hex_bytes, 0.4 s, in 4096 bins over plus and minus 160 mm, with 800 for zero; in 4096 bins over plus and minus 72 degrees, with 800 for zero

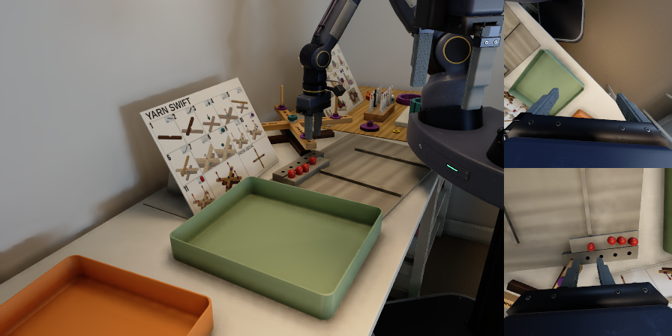R 169 417 1123, 0 100 0, -68 0 -73, 32. L 249 136 525, 0 100 0, 16 0 -99, 110. Base. Camera 540, -1 42 91, 100 3 0

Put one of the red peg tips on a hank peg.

8748689BC7FA8047EAB46800800800800800800000800800800
